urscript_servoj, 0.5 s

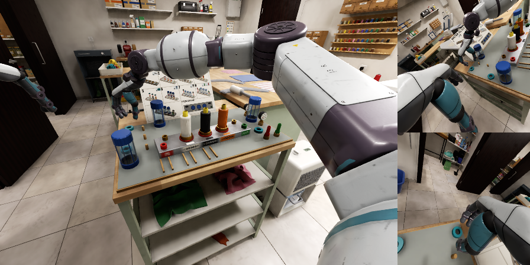R joints -30 138 62 78 108 -46 3, 934 -238 98, -1 0 -100, 88 48 -1, 47, tips 21 24 153, 34 91 155, 9 91 154. L joints 114 29 -43 95 75 -94 7, 797 49 225, 0 -1 -100, -65 76 -1, 119, tips 21 14 152, 30 -130 154, 6 -130 154. Torso joints 280. Camera 245 -59 392, 64 -56 -52, -66 -75 0
servoj([-0.5255, 2.4065, 1.0861, 1.3678, 1.8927, -0.8114, 0.0460]) # right
rq_move(155) # right
set_thumb([0.021, 0.024, 0.153]) # right
set_index([0.034, 0.091, 0.155]) # right
set_middle([0.009, 0.091, 0.154]) # right
servoj([1.9888, 0.4980, -0.7548, 1.6506, 1.3069, -1.6371, 0.1154]) # left
rq_move(0) # left
set_thumb([0.021, 0.014, 0.152]) # left
set_index([0.030, -0.130, 0.154]) # left
set_middle([0.006, -0.130, 0.154]) # left
set_torso([0.280])

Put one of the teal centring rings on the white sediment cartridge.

servoj([-0.6064, 2.4493, 1.0999, 1.2974, 1.9106, -0.7587, -0.0288]) # right
set_index([0.034, 0.091, 0.154]) # right
set_middle([0.009, 0.092, 0.154]) # right
servoj([1.9880, 0.4984, -0.7538, 1.6501, 1.3077, -1.6362, 0.1150]) # left
